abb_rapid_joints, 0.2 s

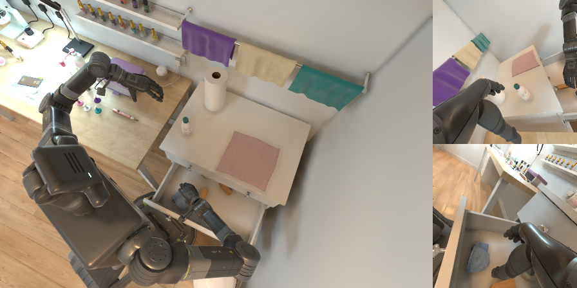R joints 52 43 -111 104 39 -11 8, 252 -60 159, -4 15 -99, 21 97 14, 77, tips 15 4 126, 21 95 127, 4 97 126, -12 96 122, -28 97 106. L joints 27 63 2 122 93 -81 -13, 391 279 566, 11 -14 -98, -63 75 -18, 96, tips 15 12 123, 21 -106 124, 4 -106 125, -13 -107 122, -28 -104 102. Torso joints 291. Base. Camera 148 -302 1397, 33 25 -91, 69 -73 5
T_ROB_R: MoveAbsJ [51.7,43.1,-111.4,103.9,38.6,-11.1,7.8], vmax, fine, tool0;
T_ROB_R: g_MoveTo 77.1;
T_ROB_R: Set_thumb [15.0,4.0,126.0];
T_ROB_R: Set_index [21.0,94.9,126.6];
T_ROB_R: Set_middle [3.8,97.3,125.7];
T_ROB_R: Set_ring [-12.4,96.0,121.8];
T_ROB_R: Set_little [-27.8,96.9,106.2];
T_ROB_L: MoveAbsJ [27.0,63.2,2.1,121.7,93.4,-80.6,-12.6], vmax, fine, tool0;
T_ROB_L: g_MoveTo 96.0;
T_ROB_L: Set_thumb [15.1,12.0,123.1];
T_ROB_L: Set_index [21.1,-105.7,124.2];
T_ROB_L: Set_middle [4.0,-106.2,125.3];
T_ROB_L: Set_ring [-12.5,-106.9,121.5];
T_ROB_L: Set_little [-28.1,-104.4,102.2];
Set_torso [291.3];
Set_base [0.0,0.0,0.0];

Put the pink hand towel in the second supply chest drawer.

T_ROB_R: MoveAbsJ [48.0,49.9,-102.8,110.7,36.2,-16.2,12.2], vmax, fine, tool0;
T_ROB_R: g_MoveTo 77.7;
T_ROB_R: Set_thumb [15.1,2.4,124.8];
T_ROB_R: Set_index [21.1,95.1,125.9];
T_ROB_R: Set_middle [3.8,95.8,125.6];
T_ROB_R: Set_ring [-12.4,95.8,121.9];
T_ROB_R: Set_little [-27.8,95.5,106.9];
T_ROB_L: MoveAbsJ [27.1,63.2,2.0,121.7,93.3,-80.6,-12.5], vmax, fine, tool0;
Set_base [0.1,0.0,0.0];
